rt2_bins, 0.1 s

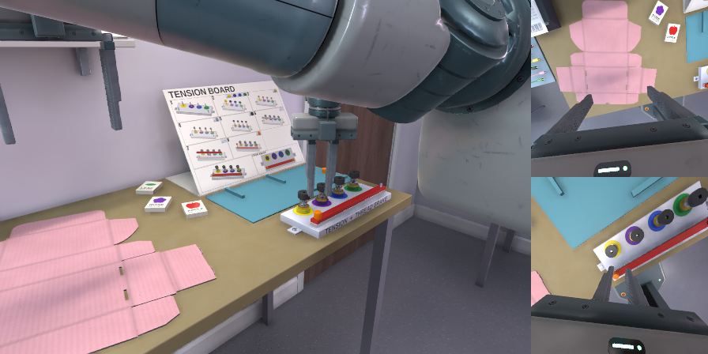R 386 24 87, 1 0 -100, -55 -83 0, 27. L 471 474 271, 0 0 -100, 0 -100 0, 128. Base. Camera -106 539 380, 75 -56 -35, -60 -80 0

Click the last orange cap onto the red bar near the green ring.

0 140 114 129 128 128 130 200 128 128 128 128 128 128 0 128 128 128
